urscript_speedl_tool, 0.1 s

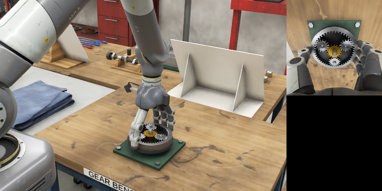R 30 584 981, 0 100 0, 60 0 80, 143, tips 0 -84 177, 30 77 179, 0 82 178, -30 77 179. Base. Camera 1500, 0 42 91, 100 -1 0

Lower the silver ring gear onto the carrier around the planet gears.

speedl(in_tool([0.003, -0.007, -0.045, 0.00, 0.00, 0.00]), a=5)
rq_move(7)
set_thumb([0.000, -0.024, -0.001])
set_index([0.000, 0.000, 0.000])
set_middle([0.000, 0.000, 0.000])
set_ring([0.000, 0.000, 0.000])
set_base([0.000, 0.000, 0.00])
